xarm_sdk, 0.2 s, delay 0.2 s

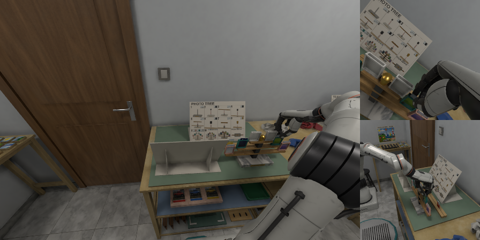R 505 -469 206, 7 -2 -100, 100 1 7, 0, tips 21 55 176, 33 77 178, 9 75 177, -14 61 79, -31 59 72. Base. Camera 30 146 636, 84 -8 -53, -9 -100 0
arm.set_servo_cartesian([505.4, -468.8, 205.5, 175.8, 1.0, 90.6])
arm.set_gripper_position(0)
arm.move_thumb(21.3, 54.9, 176.4)
arm.move_index(33.3, 76.7, 177.9)
arm.move_middle(9.2, 75.4, 177.0)
arm.move_ring(-14.5, 61.2, 79.4)
arm.move_little(-31.3, 59.5, 72.4)
base.move(0.0, 0.0, 0.0)

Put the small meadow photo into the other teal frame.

arm.set_servo_cartesian([505.1, -468.6, 223.6, 175.8, 0.9, 90.6])
arm.set_gripper_position(117)
arm.move_thumb(21.2, 45.6, 176.4)
arm.move_index(33.0, 85.6, 177.9)
arm.move_middle(9.2, 86.5, 177.1)
arm.move_ring(-13.5, 57.2, 84.4)
arm.move_little(-31.3, 57.5, 76.4)
